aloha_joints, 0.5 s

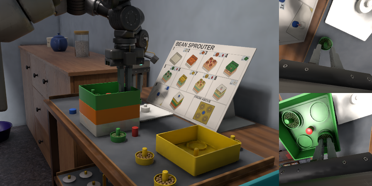R joints 118 9 -110 108 -68 21 -82, 471 -70 143, 0 0 -100, 100 0 0, 10. L joints 108 7 -129 69 -61 30 -102, 634 156 71, 0 0 -100, -97 -26 0, 25. Torso joints 644. Camera 99 -833 341, 47 85 -24, 88 -48 1
[1.888, 0.127, -2.247, 1.205, -1.072, 0.515, -1.782, 0.23, 2.053, 0.165, -1.916, 1.877, -1.180, 0.374, -1.437, 0.10, 0.644]

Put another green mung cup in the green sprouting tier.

[1.888, 0.128, -2.247, 1.207, -1.072, 0.514, -1.781, 0.23, 2.025, 0.167, -1.927, 1.887, -1.171, 0.340, -1.431, 0.00, 0.644]
